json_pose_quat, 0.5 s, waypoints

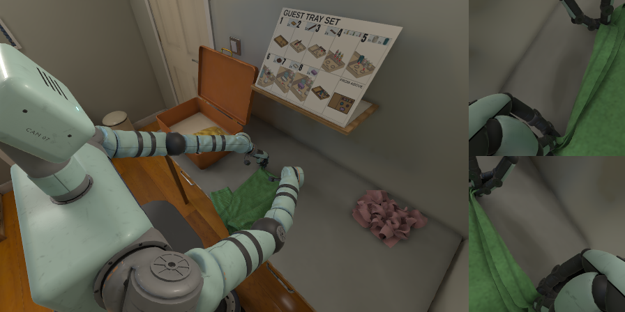R 633 -80 31, -1 0 -100, 94 35 -1, 0, tips 13 39 102, 19 46 104, 7 46 104. L 632 98 22, -1 0 -100, -91 42 1, 0, tips 13 -46 100, 18 -50 106, 4 -35 99. Base. Camera 102 -378 836, 42 55 -72, 75 -66 -7
{"right": {"position": [0.633, -0.080, 0.031], "rotation": [0.004, -0.572, -0.820, 0.003], "gripper": 0.000, "thumb": [0.013, 0.039, 0.102], "index": [0.019, 0.046, 0.104], "middle": [0.007, 0.046, 0.104]}, "left": {"position": [0.632, 0.098, 0.022], "rotation": [0.005, 0.538, -0.843, -0.005], "gripper": 0.000, "thumb": [0.013, -0.046, 0.100], "index": [0.018, -0.050, 0.106], "middle": [0.004, -0.035, 0.099]}, "base": [0.000, 0.000, 0.000]}

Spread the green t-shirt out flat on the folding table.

{"right": {"position": [0.623, -0.080, 0.038], "rotation": [0.000, -0.572, -0.820, 0.000], "thumb": [0.018, 0.067, 0.082], "index": [0.016, 0.023, 0.091], "middle": [0.004, 0.036, 0.098]}, "left": {"position": [0.622, 0.098, 0.030], "rotation": [0.000, 0.538, -0.843, -0.003], "thumb": [0.018, -0.070, 0.082], "index": [0.016, -0.021, 0.091], "middle": [0.004, -0.034, 0.099]}, "base": [0.009, 0.000, 0.000]}
